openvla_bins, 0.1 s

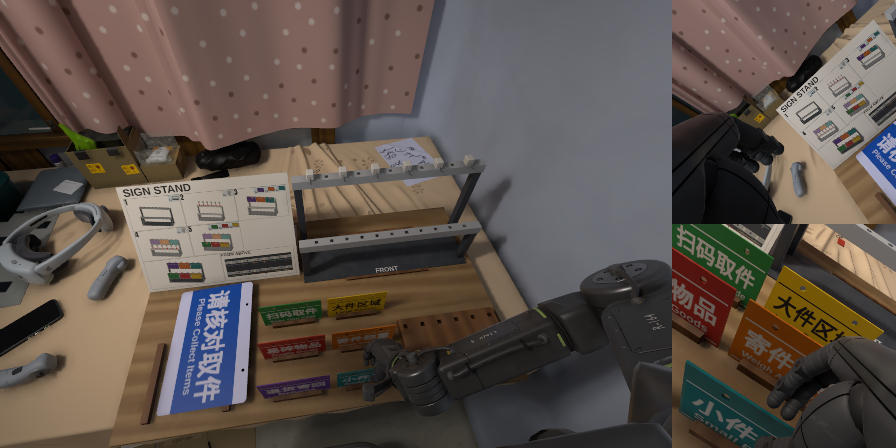R 76 306 646, -19 75 64, -14 -66 74, 20, tips 13 23 105, 20 55 105, 5 55 105, -8 34 55, -18 33 50. L -411 91 235, 0 64 77, 14 76 -64, 81, tips 13 10 103, 18 -89 104, 3 -90 105, -11 -90 102, -24 -88 86. Base. Head -8 50. Camera 820, 0 -64 -77

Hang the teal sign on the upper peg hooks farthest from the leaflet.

128 128 128 128 128 128 33 128 129 128 128 127 128 128 127 128 128 128 128 128 128 128 128 128 128 128 128 128 255 128 128 128 128 128 128 128 128 128 128 128 128 128 128 128 128 128 128 128 128
